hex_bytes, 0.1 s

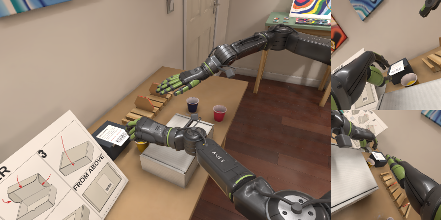R 45 461 685, -31 95 -6, -93 -32 -21, 30, tips 55 104 75, 27 144 97, 4 153 102, -18 144 97, -40 123 85. L -124 495 531, -62 71 33, 67 70 -23, 25, tips 15 -27 124, 24 -67 126, 6 -67 126, -10 -40 66, -21 -39 60. Base. Camera 614, -3 60 80, 100 5 0

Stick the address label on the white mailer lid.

800800800800800800B018008008008008008008008008008008008008008008008027FD810800800800BA5800800800800800800800800800800800800800800800800800800
